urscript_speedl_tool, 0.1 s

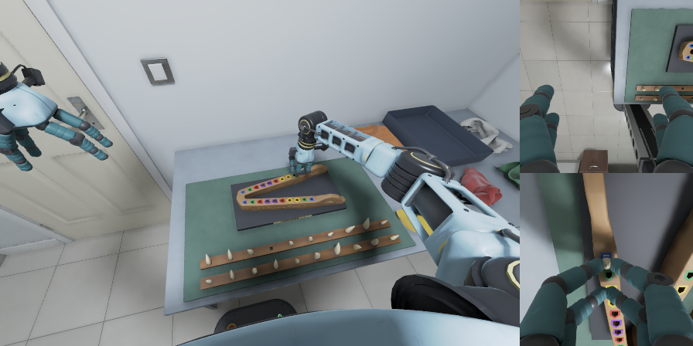R 149 602 483, -7 100 -3, 23 -1 -97, 3, tips 19 -9 131, 19 10 131, -19 5 130, -19 -6 130. L -380 279 267, 0 100 0, 98 0 21, 112, tips 19 66 131, 19 -66 131, -19 -66 131, -19 66 131. Base. Head -12 52. Camera 710, 0 79 61, 100 0 0

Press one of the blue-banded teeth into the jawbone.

speedl(in_tool([0.000, 0.000, 0.000, 0.00, 0.00, 0.00]), a=5) # right
rq_move(255) # right
set_thumb([0.000, 0.000, 0.000]) # right
set_index([0.000, 0.000, 0.000]) # right
set_middle([0.000, 0.000, 0.000]) # right
set_ring([0.000, 0.000, 0.000]) # right
speedl(in_tool([0.000, 0.000, 0.000, 0.00, 0.00, 0.00]), a=5) # left
rq_move(0) # left
set_thumb([0.000, 0.000, 0.000]) # left
set_index([0.000, 0.000, 0.000]) # left
set_middle([0.000, 0.000, 0.000]) # left
set_ring([0.000, 0.000, 0.000]) # left
set_base([0.000, 0.000, 0.00])
set_head([0.00, 0.00])
